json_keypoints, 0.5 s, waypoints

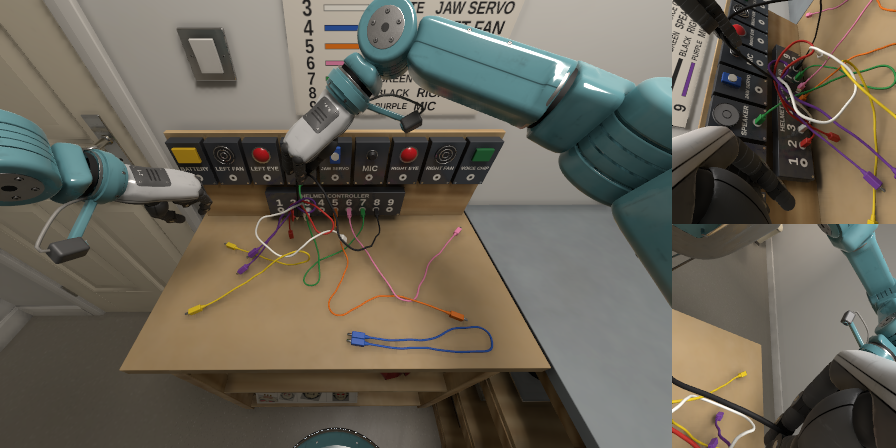R 516 58 260, 31 28 -91, -68 74 0, 0, tips 12 43 124, 17 50 125, 5 36 71. L 491 267 197, 35 24 -91, -58 81 -1, 11, tips 14 -29 124, 15 -65 125, 6 -43 74. Base. Head 0 46. Camera 177 0 494, 70 0 -72, 0 -100 0
{"right": {"points": [479.2, 23.9, 369.1, 523.0, 50.7, 260.2, 509.5, 65.5, 260.2], "thumb": [12.1, 43.4, 123.9], "index": [17.3, 50.2, 125.3], "middle": [5.4, 36.4, 71.4]}, "left": {"points": [448.8, 237.7, 305.9, 481.6, 279.4, 197.1, 499.5, 254.5, 197.3], "thumb": [14.5, -28.6, 123.9], "index": [15.2, -65.4, 125.4], "middle": [6.5, -43.0, 74.3]}, "base": [0.0, 0.0, 0.000], "head": [0.000, 0.801]}

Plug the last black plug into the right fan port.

{"right": {"points": [481.8, 26.9, 384.5, 527.1, 52.9, 276.0, 513.8, 67.9, 275.9], "thumb": [18.7, 71.2, 110.9], "index": [21.1, 25.8, 112.9], "middle": [5.5, 35.8, 72.1]}, "left": {"points": [448.4, 238.5, 305.8, 481.3, 280.1, 197.0, 499.1, 255.2, 197.2], "thumb": [14.6, -27.9, 123.9], "index": [14.8, -65.5, 125.3], "middle": [6.4, -42.6, 73.8]}, "base": [-0.3, -0.4, 0.000], "head": [0.002, 0.801]}
